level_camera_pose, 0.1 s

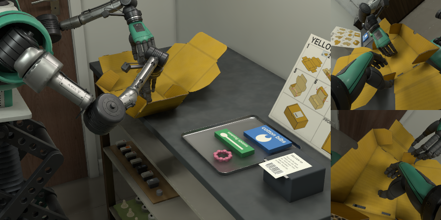R -100 842 1751, 1 100 -1, -36 1 93, 54, tips 15 13 125, 21 83 125, 4 80 125, -13 82 122, -28 85 109. L -123 754 1907, 0 100 0, -43 0 90, 53, tips 15 -13 124, 21 -81 126, 4 -81 125, -12 -81 121, -28 -83 109. Base. Camera 1679, -2 45 89, 100 3 0
R475711688501600499464501593054t500500500i500500500m500500500r500500500l500500500 L469689727500600500457500590053t500500500i500500500m500500500r500500500l500500500 B500500500

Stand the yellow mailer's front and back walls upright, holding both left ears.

R475714687501600498464502593054i500499500 L470695727500600500457500590042t500495500i500505500m500505500r500505500l500506500
